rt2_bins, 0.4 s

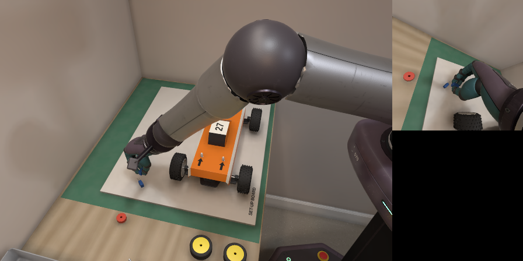R 626 -221 89, 1 -1 -100, 77 -64 1, 5, tips 15 35 124, 23 55 126, 6 56 125, -10 43 56, -22 42 50. Base. Camera 497 334 759, -4 -72 -69, -100 8 -2

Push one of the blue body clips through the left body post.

0 60 137 154 127 127 161 255 128 128 128 128 128 128 128 128 128 128 128 128 128 128 128 128 128 128
